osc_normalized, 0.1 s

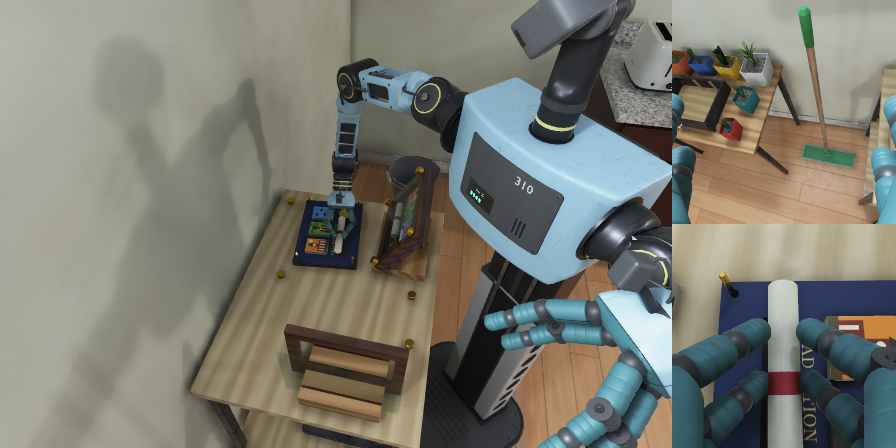R 191 -455 72, 38 52 -76, 81 -59 0, 14, tips 19 -15 131, 19 15 131, -19 17 132, -19 -17 131. L 414 288 707, 77 -26 -58, -47 -85 -24, 112, tips 19 66 131, 19 -66 131, -19 -66 131, -19 66 131. Base. Camera 635 346 1089, -33 -60 -73, -87 49 -2

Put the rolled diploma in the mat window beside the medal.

[-0.006, -0.002, -0.003, 0.000, 0.000, 0.000, 0.75, 0.000, 0.000, 0.000, 0.000, 0.000, 0.000, 0.000, 0.000, 0.000, 0.000, 0.000, 0.000, 0.000, 0.000, 0.000, 0.000, 0.000, 0.000, -1.00, 0.000, 0.000, 0.000, 0.000, 0.000, 0.000, 0.000, 0.000, 0.000, 0.000, 0.000, 0.000, 0.000, 0.000, 0.000]
